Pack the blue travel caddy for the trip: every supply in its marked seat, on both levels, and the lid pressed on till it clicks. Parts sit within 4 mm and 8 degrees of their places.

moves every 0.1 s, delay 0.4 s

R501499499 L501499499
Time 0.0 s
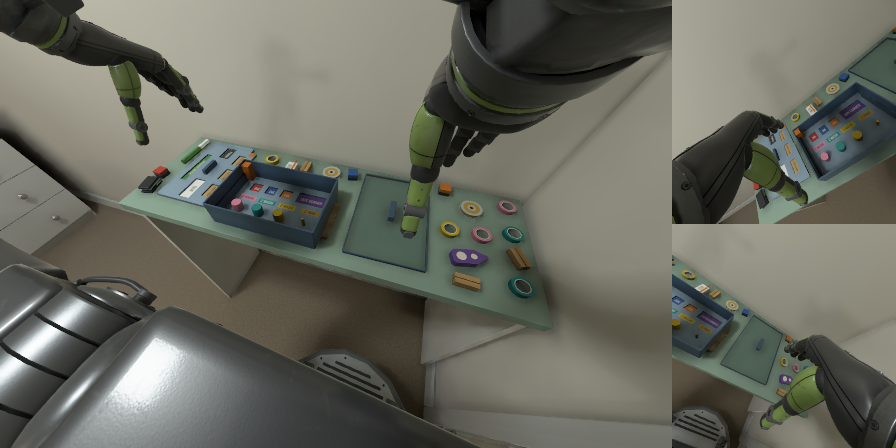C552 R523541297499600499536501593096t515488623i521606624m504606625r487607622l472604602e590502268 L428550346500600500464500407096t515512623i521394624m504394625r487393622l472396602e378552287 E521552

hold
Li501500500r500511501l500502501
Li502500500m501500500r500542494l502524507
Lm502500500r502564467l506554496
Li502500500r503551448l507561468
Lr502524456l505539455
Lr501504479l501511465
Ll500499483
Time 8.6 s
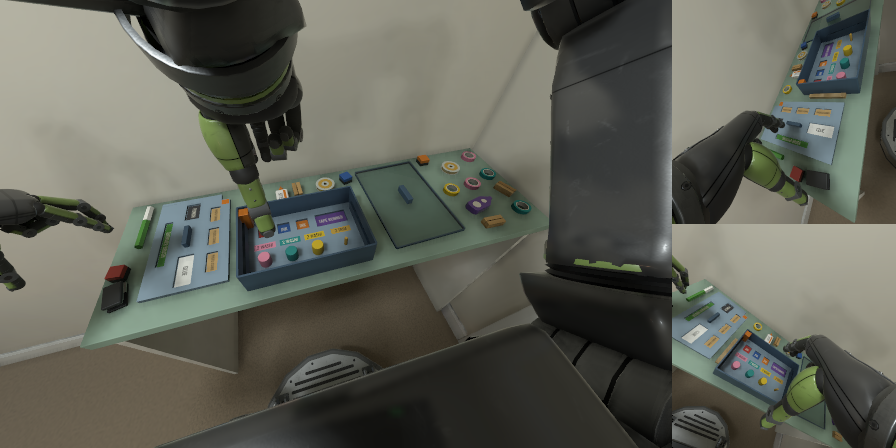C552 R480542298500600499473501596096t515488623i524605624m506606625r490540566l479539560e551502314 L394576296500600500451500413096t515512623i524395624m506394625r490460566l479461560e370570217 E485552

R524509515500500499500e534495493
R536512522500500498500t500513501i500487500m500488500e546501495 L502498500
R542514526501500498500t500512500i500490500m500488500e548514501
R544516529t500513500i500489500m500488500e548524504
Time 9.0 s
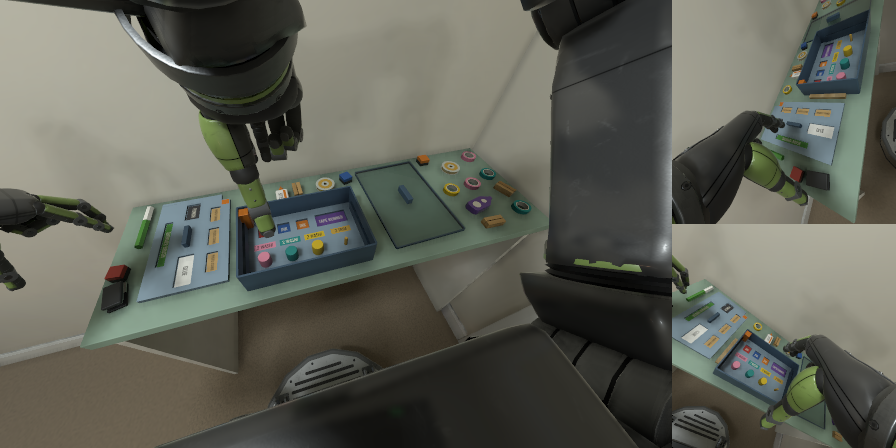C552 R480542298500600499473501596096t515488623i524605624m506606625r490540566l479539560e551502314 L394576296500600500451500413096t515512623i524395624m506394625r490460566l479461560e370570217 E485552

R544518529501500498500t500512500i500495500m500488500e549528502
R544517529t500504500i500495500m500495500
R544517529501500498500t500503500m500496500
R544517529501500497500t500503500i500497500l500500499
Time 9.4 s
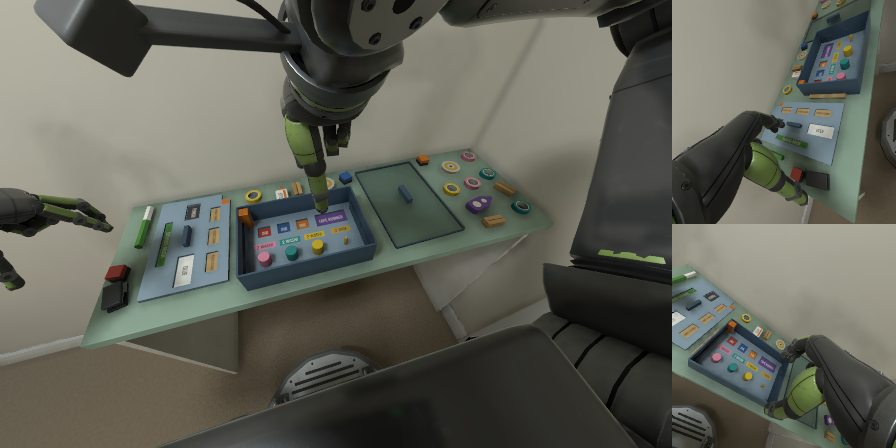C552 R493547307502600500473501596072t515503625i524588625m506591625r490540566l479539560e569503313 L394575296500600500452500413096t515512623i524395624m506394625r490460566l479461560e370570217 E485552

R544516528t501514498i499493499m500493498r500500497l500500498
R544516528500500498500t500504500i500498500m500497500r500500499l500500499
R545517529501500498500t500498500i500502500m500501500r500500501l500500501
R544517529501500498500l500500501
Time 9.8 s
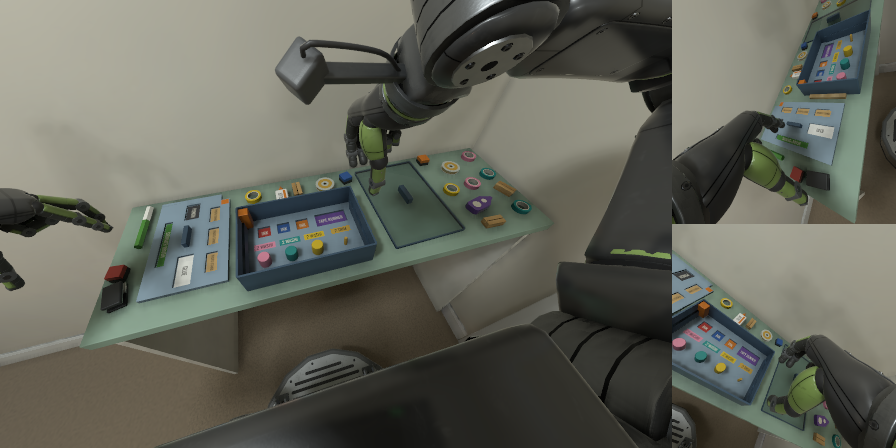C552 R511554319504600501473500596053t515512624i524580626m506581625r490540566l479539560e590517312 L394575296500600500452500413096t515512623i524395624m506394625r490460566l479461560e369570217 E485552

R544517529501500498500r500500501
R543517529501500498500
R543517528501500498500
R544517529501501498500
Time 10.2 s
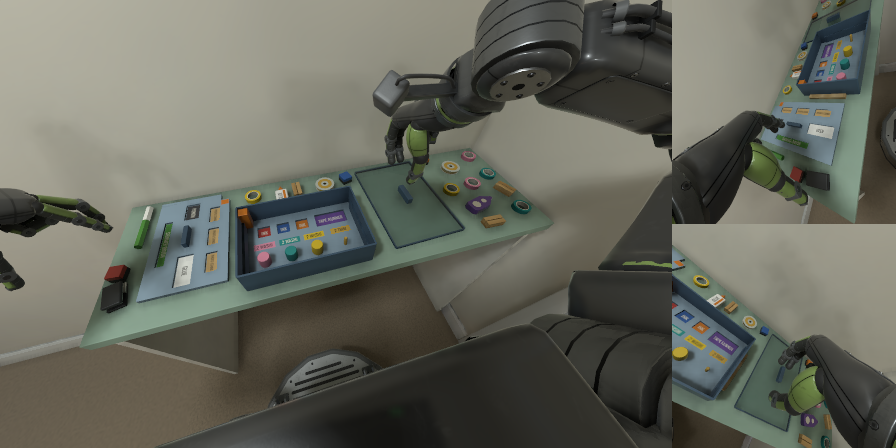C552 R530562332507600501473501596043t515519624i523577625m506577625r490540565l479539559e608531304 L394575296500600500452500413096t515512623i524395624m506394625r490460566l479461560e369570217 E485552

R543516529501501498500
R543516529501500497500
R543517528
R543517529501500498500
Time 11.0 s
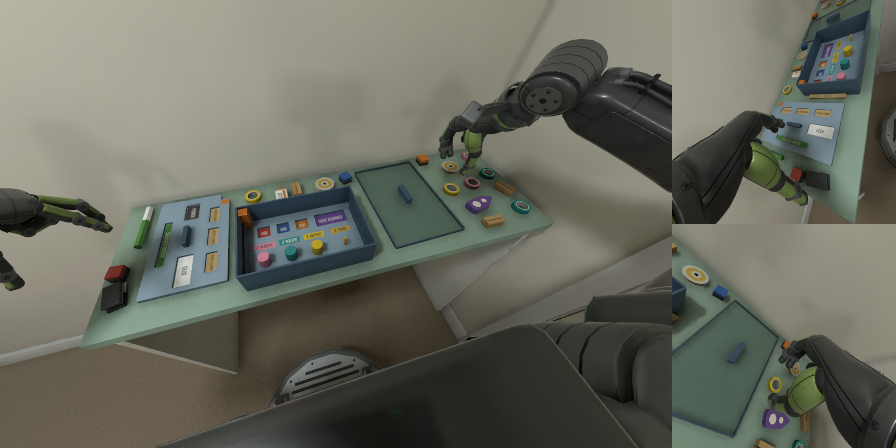C552 R570578359513599503473501596049t515515624i523579625m506579625r490540566l479539560e624548285 L394575296500600500452500413096t515512623i524395624m506394625r490460566l479461560e369570217 E485552

R542517528501500498500
R541518528501500498500
R540520528501500498500
R538522527501500498500e493499513
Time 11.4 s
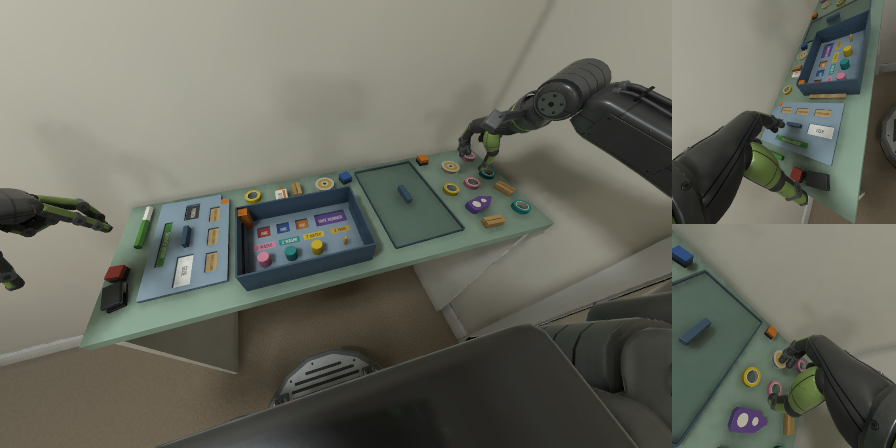C552 R588586371516599504473500596049t515515624i523579625m506579625r490540566l479539560e625550282 L394575296500600500452500413096t515512623i524395624m506394625r490460566l479461560e369570217 E485552

R533524524501500498500e493498514 Le500499500
R523522517
R513518509
R505511504
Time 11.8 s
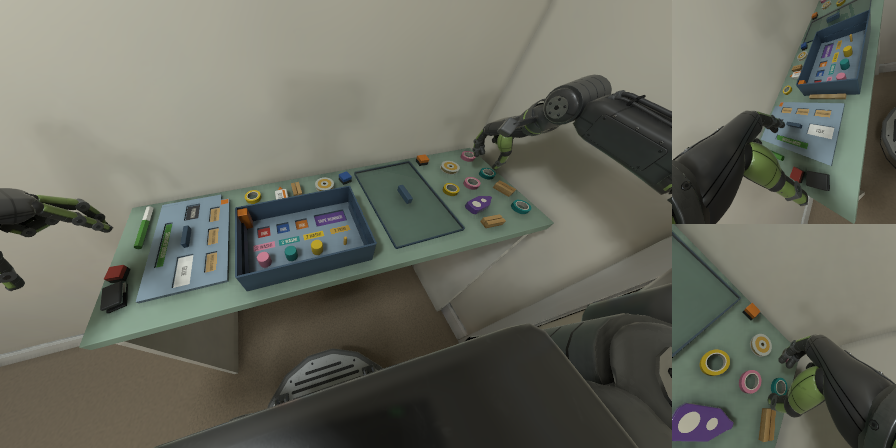C552 R604593382518598505473501596049t515515624i523579625m506579625r490540566l479539560e624550285 L394575296500600500452500413096t515512623i524395624m506394625r490460566l479461560e369570217 E485552

R501505502
R500501501
hold
hold
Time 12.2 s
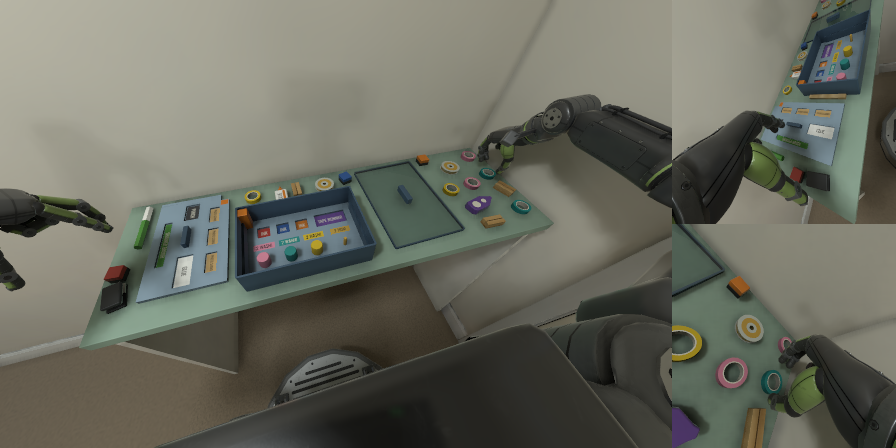C552 R616604390520598505473501596049t515515624i523579625m506579625r490540566l479539560e621551290 L394575296500600500452500413096t515512623i524395624m506394625r490460566l479461560e369570217 E485552

hold
hold
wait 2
R499498499
hold
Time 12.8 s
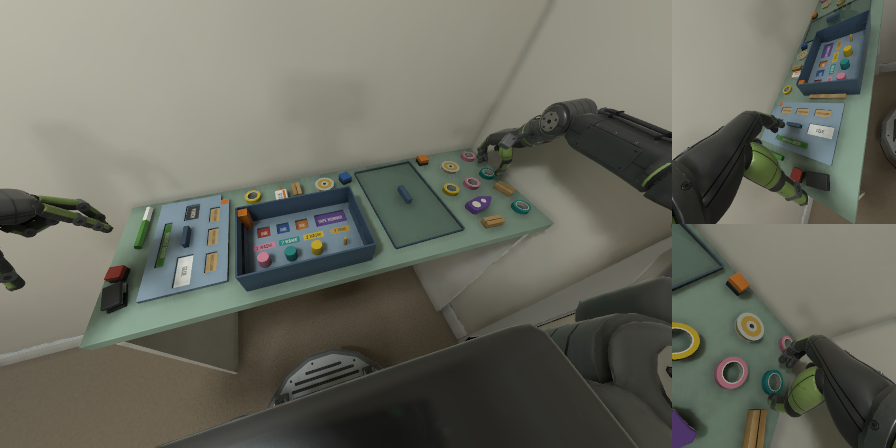C552 R616605390520598505473500596049t515515624i523579625m506579625r490540566l479539560e621551291 L394575296500600500452500413096t515512623i524395624m506394625r490460566l479461560e369570217 E485552

R499498499
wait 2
R505505502
R509512504
R507516504
R503516502t500506500i500495500m500495500
R501511500
R500505499i500495500m500495500
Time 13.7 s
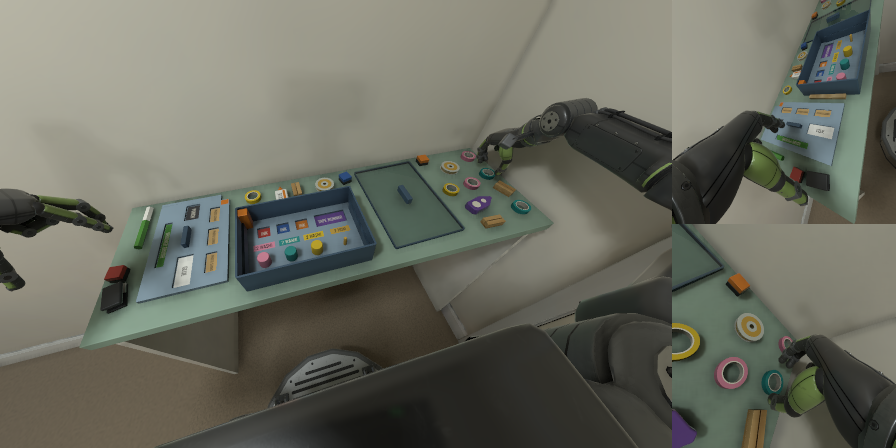C552 R617605391520598505473500596049t515515624i523579625m506579625r490540566l479539560e621551291 L394575296500600500452500413096t515512623i524395624m506394625r490460566l479461560e369570217 E485552

Rt500504500i500495500m500495500
Rt500499500m501500500
Ri500495500m500501500
Rt500502500i500499500m500499500
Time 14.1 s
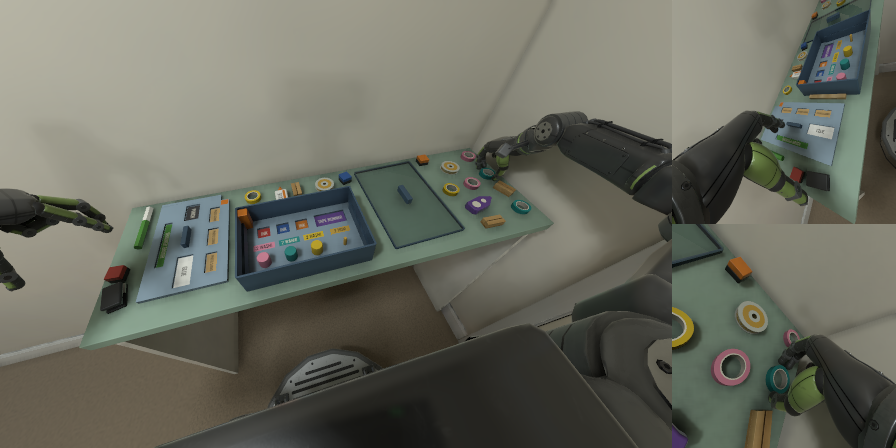C552 R619612392520598505473500596045t515517624i523577625m506577625r490540566l479539560e619552293 L394575296500600500452500413096t515512623i524395624m506394625r490460566l479461560e369570217 E485552

Rt500509499i500497499m500495499r500500498l500500499
R501500498t501515498i500494499m500493499r500500497l501500497
R501499499t501515497i500493499m500493498r500500497
R500498499i500492499m500492498r500500497l501501497
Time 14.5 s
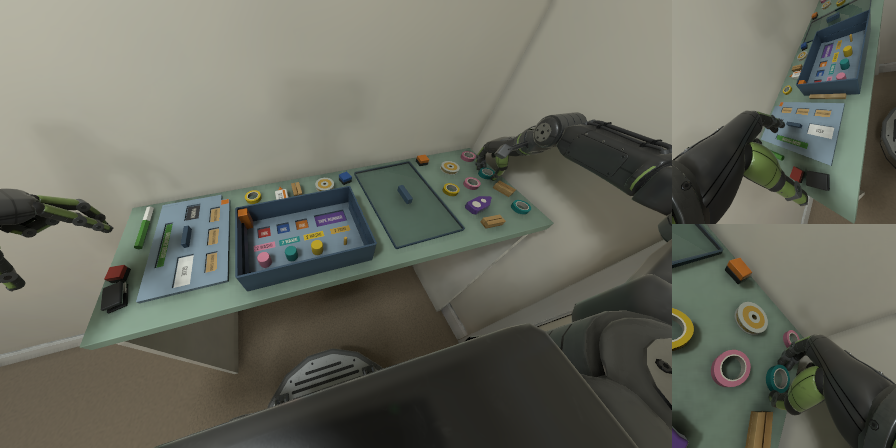C552 R619612392520598506473499596040t515519624i523574626m506574625r490540566l479539560e620552293 L394575296500600500452500413096t515512623i524395624m506394625r490460566l479461560e369570217 E485552

R500496499t501514497i499491499m500491498r500500497l501500498
R500487499r500500497l500500498
R499476499t501512498i499493499m500493498r500500497l500500498
R496463498t501510498i499495499m500494498l500500498
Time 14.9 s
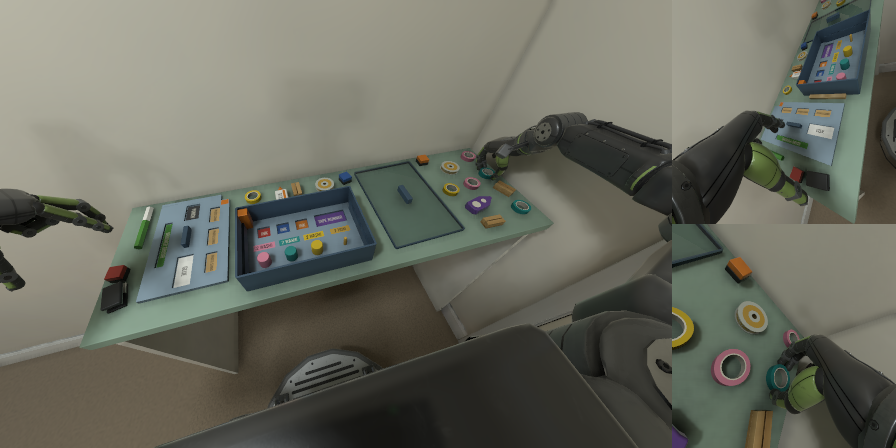C552 R619612392520598506473500596037t515522624i524574625m506574625r490540563l479539557e620552293 L394575296500600500452500413096t515512623i524395624m506394625r490460566l479461560e369570217 E485552

R490455495500499500500r500501497l500501498
R476461487500496500500l500501498
R463474479500494499500t501513498
R454484475500493500500t501514497i499494499m499494498r500501499l500501499
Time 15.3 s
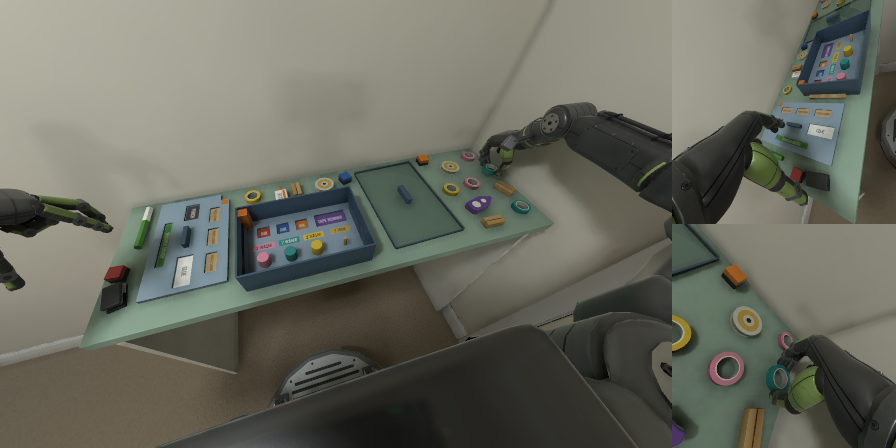C552 R619605391520598505473500596037t515521624i524573626m507573625r490540560l479540554e620551292 L394575296500600500452500413096t515512623i524395624m506394625r490460566l479461560e369570217 E485552

R452491474500492500500t501516497i499493499m499493498l500501499
R451496474500492500500r499501499
R450499474499492501500t501515497m500493498r499501499
R450500474499492501500
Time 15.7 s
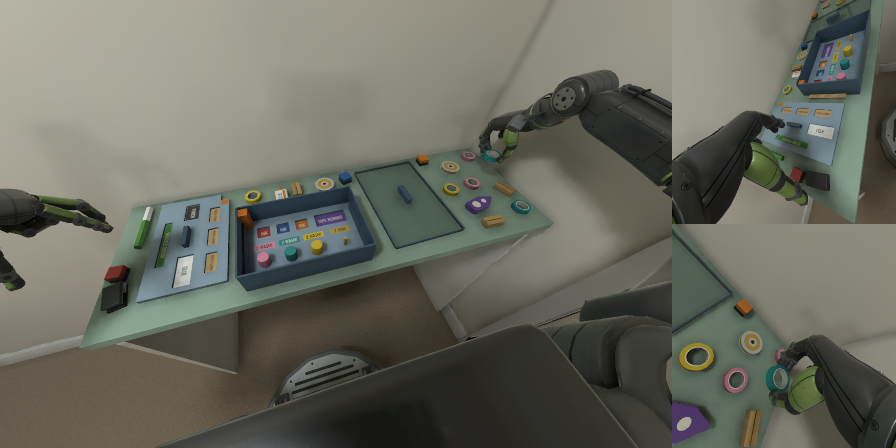C552 R607591385520598507467500594037t515520624i524573626m507572625r490541557l478541552e622550288 L394575296500600500452500413096t515512623i524395624m506394625r490460566l479461560e369570217 E485552

R451500474499493500500
R451499474500493500500
R451499474500492501500
R451500473499492501500e496495509 Le500500501
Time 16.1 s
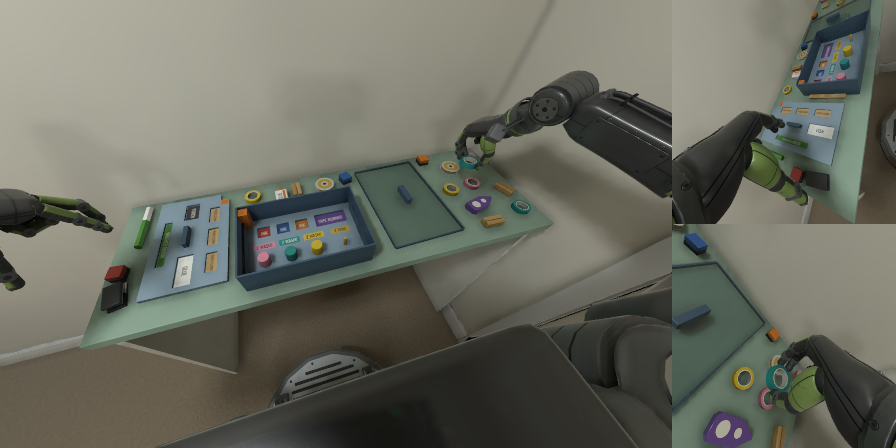C552 R586590374519598510456500590037t516521624i523573626m506572625r490542556l478542551e624550284 L394575296500600500452500413096t515512623i524395624m506394625r490460566l479461560e369570217 E485552

R452500474499492500500e493492513
R451498474500492500500
R451499474500492501500
R452500474500492501500t500513497r500501499
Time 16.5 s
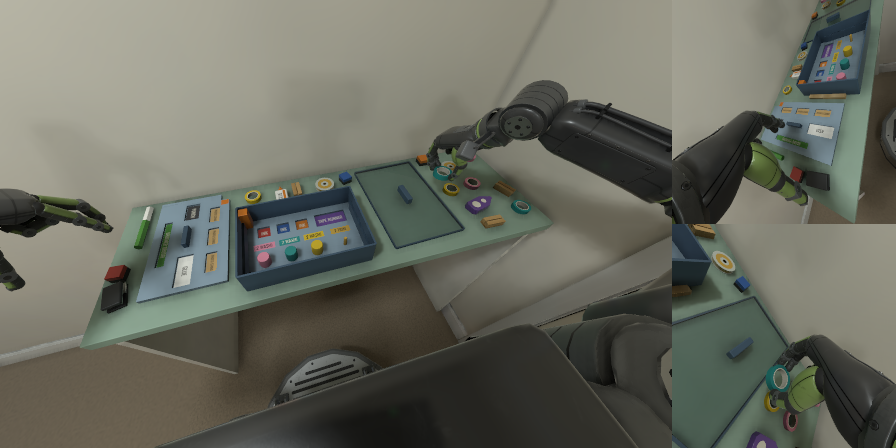C552 R565590363518598512447500584037t516521624i523573626m506572625r490542556l478542551e624550285 L394575296500600500452500413096t515512623i524395624m506394625r490460566l479461560e369570217 E485552

R452500474499492500500t500512498i500494499m500494499
R452499474499493500500t500511498m500495499
R451499474500493501500i500495499r500501500
R451500474500492501500e470489532
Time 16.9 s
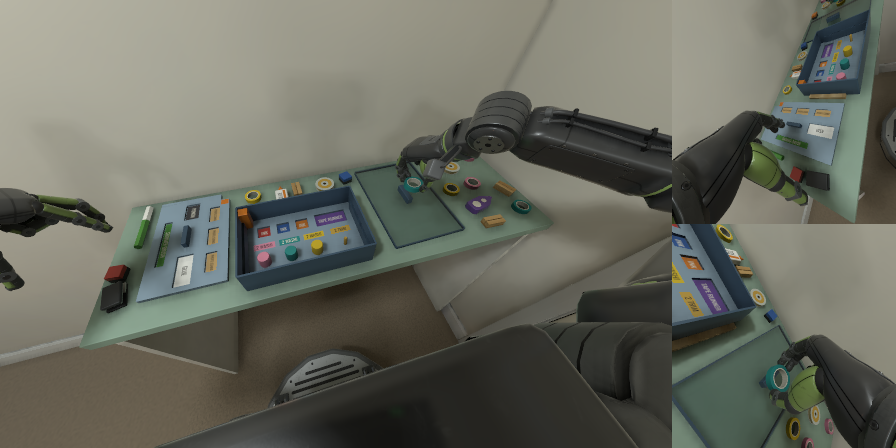C552 R544589352516598514437500578037t516521624i523573626m506572625r490542556l478542551e620547292 L394575296500600500452500413096t515512623i524395624m506394625r490460566l479461560e369570217 E485552

R451500473500492500500
R452499474500492500500
R452499474500492501500
R453500474500492501500e451491527
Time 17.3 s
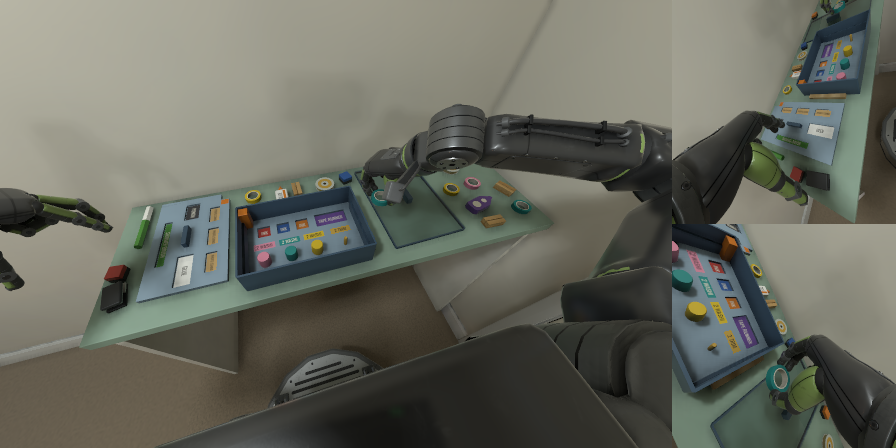C552 R523589341515598515429500570037t515521624i524573626m506573626r490543556l478542551e611544304 L394575296500600500452500413096t515512623i524395624m506394625r490460566l479461560e369570217 E485552

R453502473500492500500e447491525
R453505474500493500500e445495522
R455508476500493501500e447500517
R463514479499494501500
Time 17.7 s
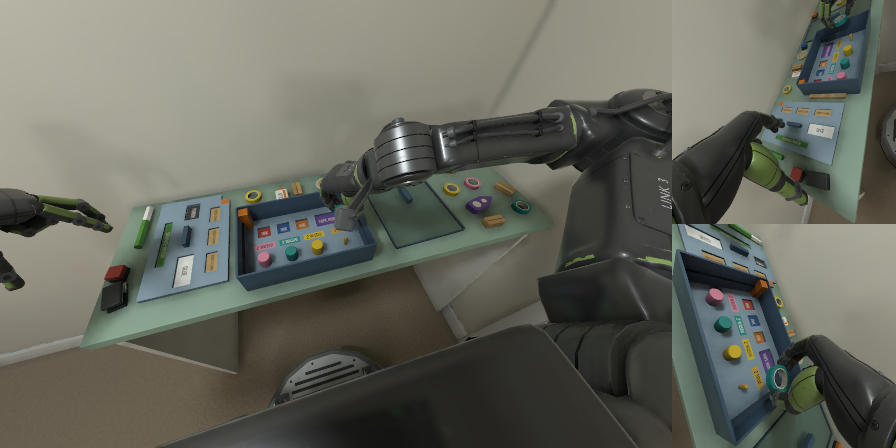C552 R502590330513598517421500561037t515521624i524573626m506573626r490543556l478542551e594540318 L394575296500600500452500413096t515512623i524395624m506394625r490460566l479461560e369570217 E485552

R471518483500495501500
R483520489500497501500t501512498i499494499m500494498
R492518494500498501500t501510498
R497512497
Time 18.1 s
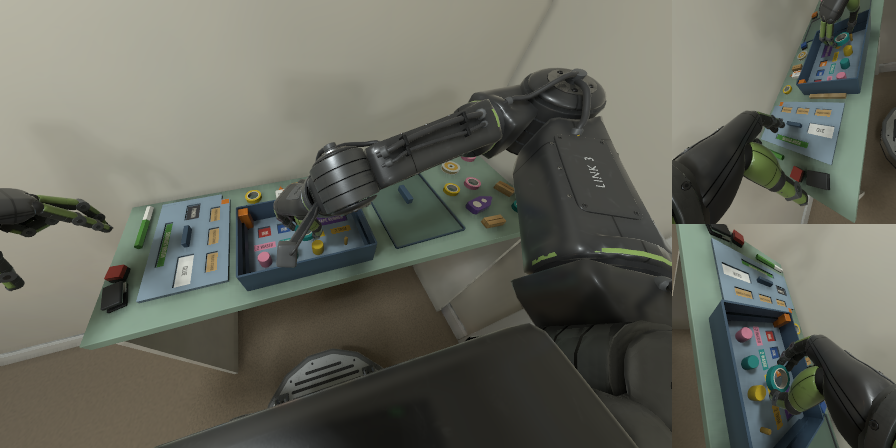C552 R482593320511598518415500553037t515521624i524573626m506573626r490543556l478542551e571537328 L394575296500600500452500413096t515512623i524395624m506394625r490460566l479461560e370570217 E485552

R499506499i499495499
Rt501511498m500495499
hold
hold
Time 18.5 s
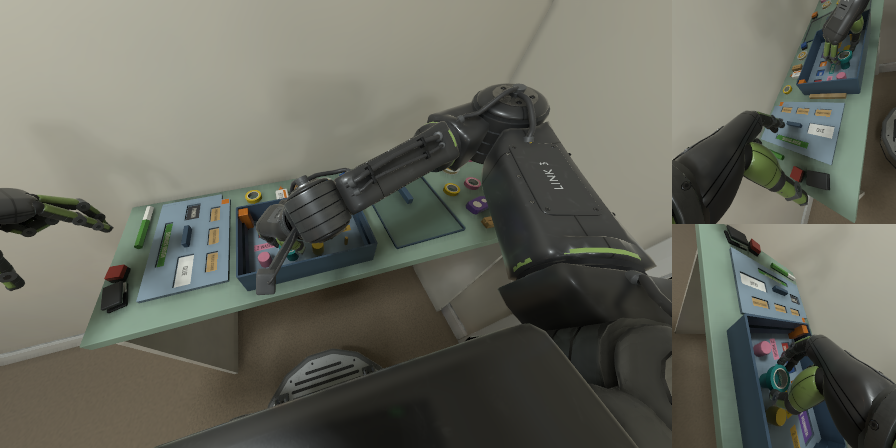C552 R475600316510598518413500549037t515521624i524573626m506573625r490543556l478542551e560543330 L394575296500600500452500413096t515512623i524395624m506394625r490460566l479461560e370570217 E485552

hold
hold
hold
hold
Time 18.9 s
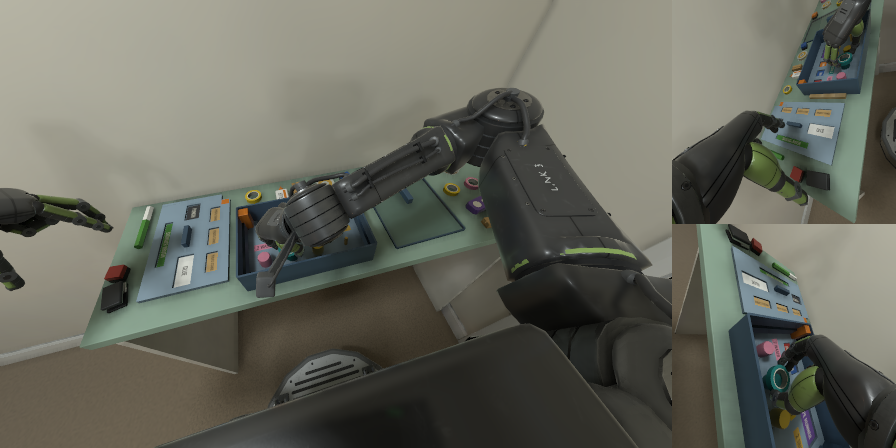C552 R475602316510598518413500549037t515520624i523573625m506573625r490543556l478542551e559544331 L394575296500600500452500413096t515512623i524395624m506394625r490460566l479461560e370570217 E485552

hold
R502500499
R503500499
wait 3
R502500502
R503501503
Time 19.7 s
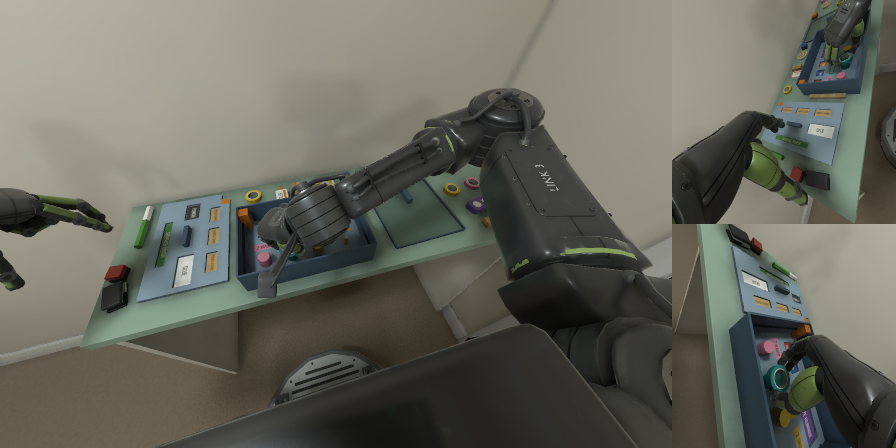C552 R475602315510598518413500549037t515520624i523573625m506573625r490543556l478542551e559544331 L394575296500600500452500413096t515512623i524395624m506394625r490460566l479461560e370570217 E485552

R503502502
R502503501
R501504500
R501503499
R501502499
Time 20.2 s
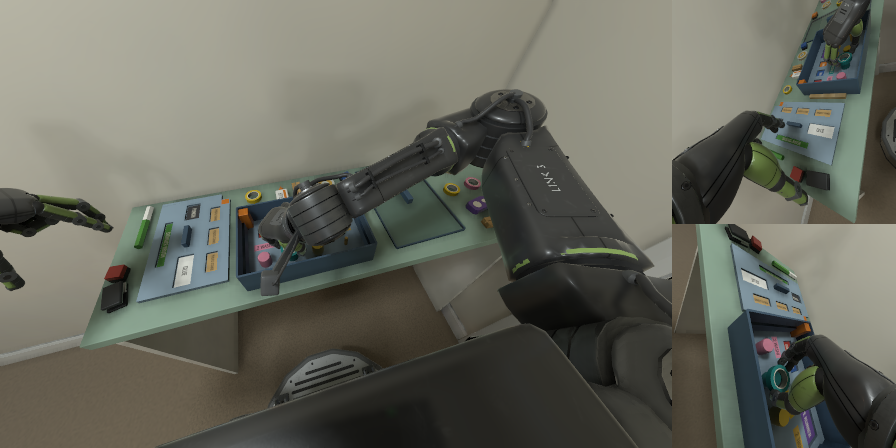C552 R476603316510598518413500549037t515520624i523573625m506573625r490543556l478542551e560544331 L394575296500600500452500413096t515512623i524395624m506394625r490460566l479461560e370570217 E485552

R501501499
hold
hold
hold
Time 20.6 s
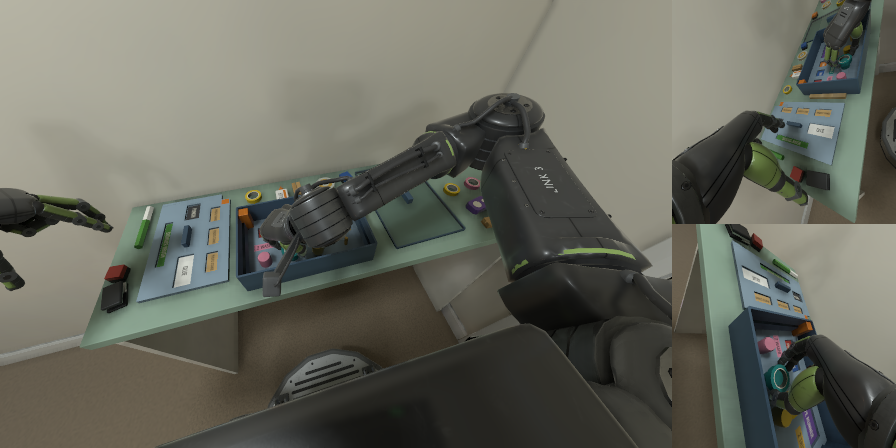C552 R476604317510598518413500549037t516521624i523573625m506573626r490543556l478542551e560546331 L394575296500600500452500413096t515512623i524395624m506394625r490460566l479461560e370570217 E485552

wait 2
R501504500
R501508500
R501510499
R502509499t500508499i500496499m500496499
R502506499t500503500i500499500m500499500
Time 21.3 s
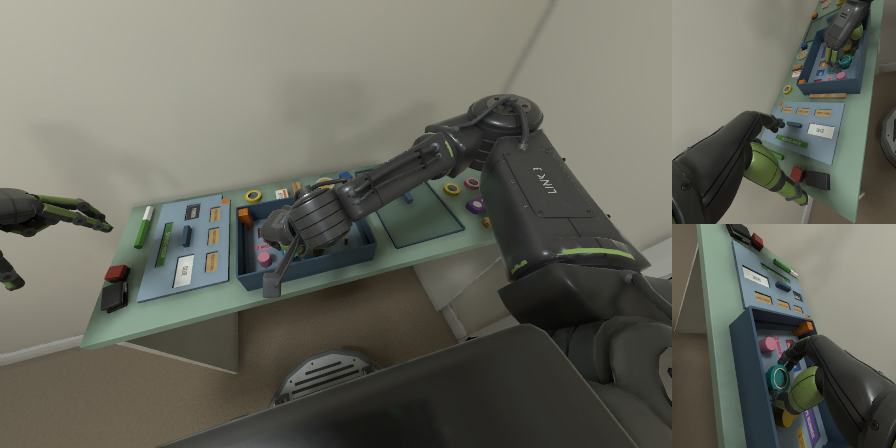C552 R476605317510598518413500549037t516521624i523573625m506573626r490543556l478542551e560546331 L394575296500600500452500413096t515512623i524395624m506394625r490460566l479461560e370570217 E485552

R501502500t500499500i500501500m500501500e498497500
Rt500497500i500503500m500503500e498496500
R501497500t500495500i500505500m500505500
R502488499m500504500
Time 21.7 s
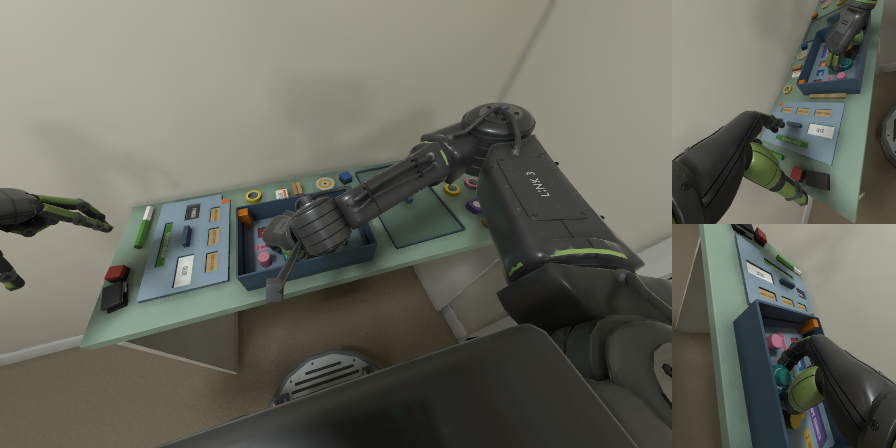C552 R476609317510598518413500549038t516521624i523574625m506573626r490543556l478542551e560549331 L394575296500600500452500413096t515512623i524395624m506394625r490460566l479461560e370570217 E485552

R502477500i500502500m500503500r500499502l500499501
R507467504500501500500t500499500r500497503l501498503
R514462510499502500500t500495500i500505500m500505500r500497505l501498505
R528471519498505501500t500493500i500507500m500507500r500499506l500499503
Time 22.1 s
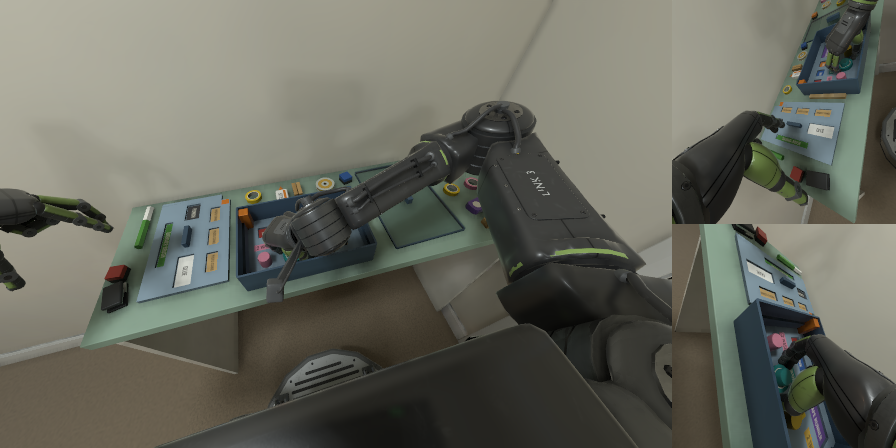C552 R476609317510598518413500549045t515517624i523577625m506577626r490543556l478542551e560548331 L394576296500600500452500413096t515512623i524395624m506394625r490460566l479461560e370570217 E485552

R539482527497508501500
R545491530497508502500r500499503l500500502e553498481
R546495531498508502500r500500502
R546498532498509502500r500500502
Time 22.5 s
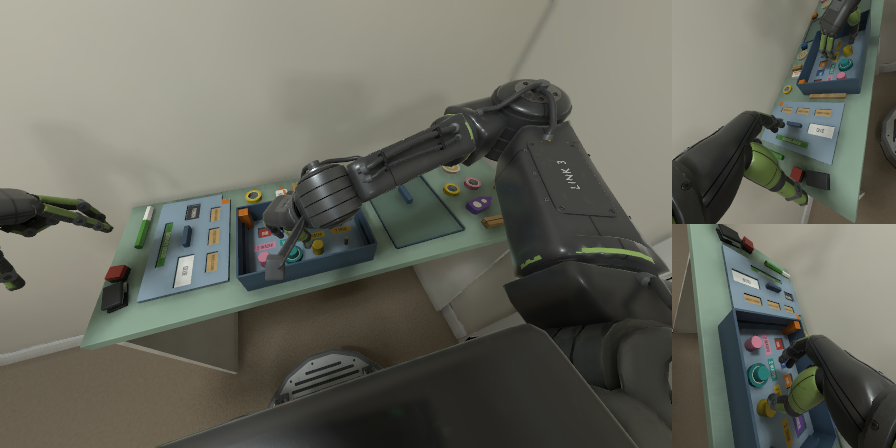C552 R480595320510598517414500551053t515513624i523581625m506581626r490540560l479539555e565541330 L394576296500600500452500413096t515512623i524395624m506394625r490460566l479461560e370570217 E485552

R545499532497509502500l501500502
R546499532497509502500r500500501
R546499532498509502500r500500501l500500502
R546500532498508502500l500500501
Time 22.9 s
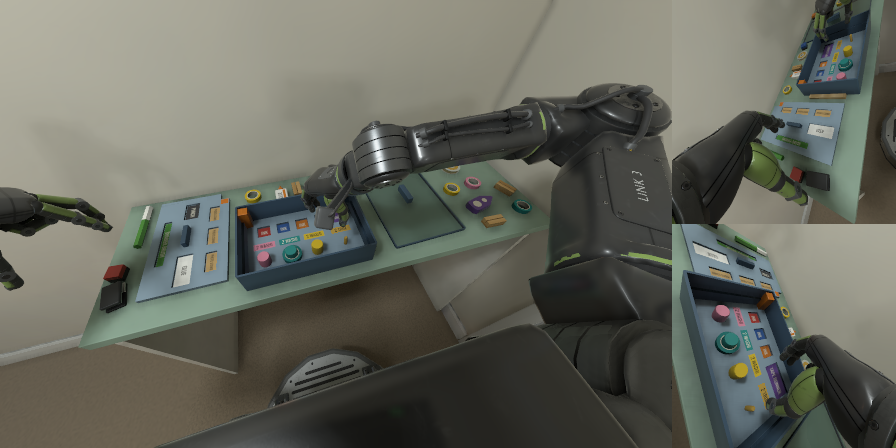C552 R498591332509599512421500561062t515508624i523585625m506586626r490540564l478539557e587540322 L394575296500600500452500413096t515512623i524395624m506394625r490460566l479461560e369570217 E485552

R545500531498508502500e525502475
R546499531498509502500e521502477
R545498531498509502500e516504481
R545500531498509502500e514506483
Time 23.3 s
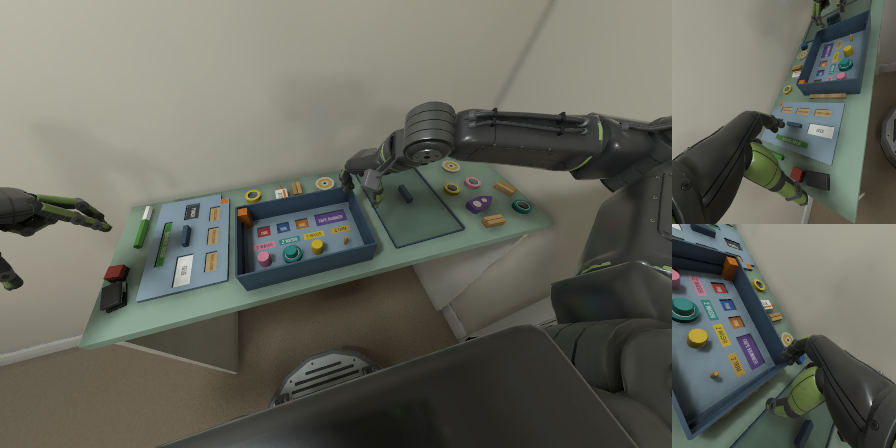C552 R517591346507600507430500571062t515508624i523585625m506586626r490540566l479539559e604544311 L394575296500600500452500413096t515512623i524395624m506394625r490460566l479461560e369570217 E485552

R545500532498508503500e510503486
R546499532498508503500
R546499532499509503500
R545499531499509502500
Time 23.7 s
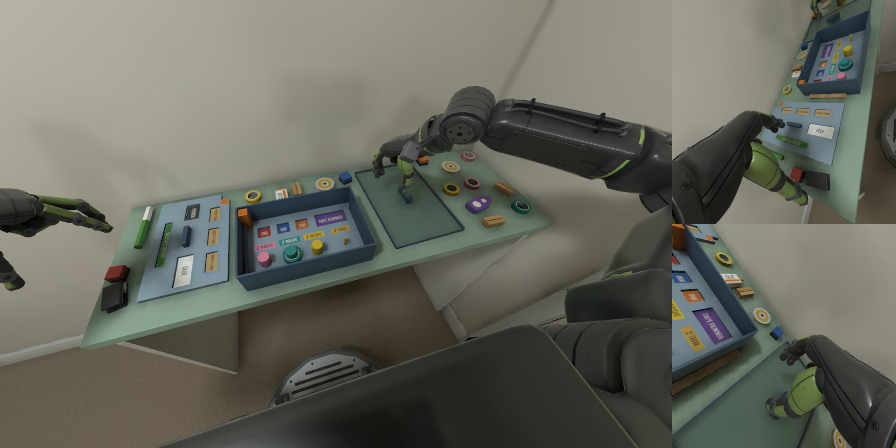C552 R536592360504600503439500579062t515508624i523585625m506586626r490540566l479539559e614546301 L394575296500600500452500413096t515512623i524395624m506394625r490460566l479461560e369570217 E485552

R545499531499509502500
R544500531499509503500
R545501531499509503500
R544503531499508503500
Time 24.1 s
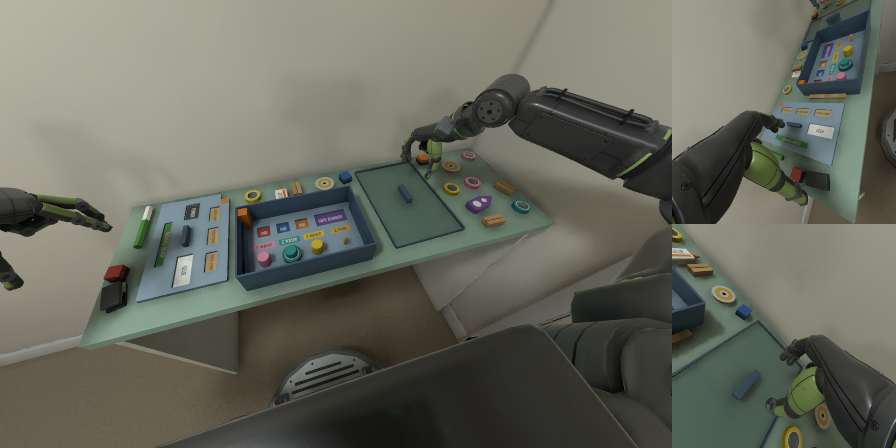C552 R556592373499600500450500587062t515508624i523585625m506586626r490540566l479539559e617547296 L394575296500600500452500413096t515512623i524395624m506394625r490460566l479461560e369570217 E485552

R544507530499508503500
R540513527499508502500e490501514
R534519523499507501500e490503512
R522521515500504501500e492505510
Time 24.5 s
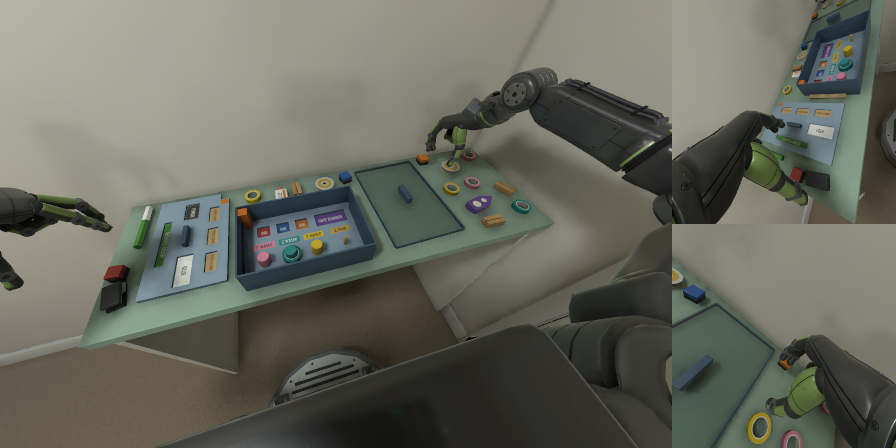C552 R575592387494600498461500592062t515508624i523585625m506586626r490540566l479539559e617548297 L394575296500600500452500413096t515512623i524395624m506394625r490460566l479461560e369570217 E485552

R512521507
R505513502501501500500
R501505501
R500501500
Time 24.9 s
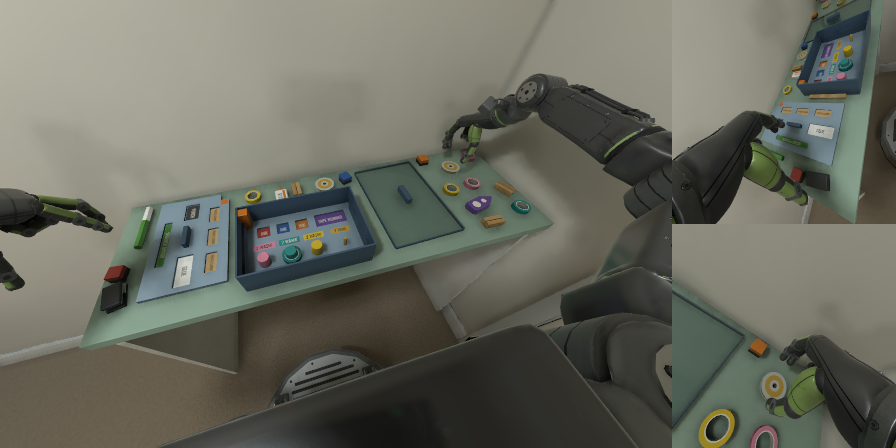C552 R589598397491600497470501595062t515508624i523585625m506586626r490540566l479539559e613550302 L394575296500600500452500413096t515512623i524395624m506394625r490460566l479461560e369570217 E485552

hold
hold
hold
hold
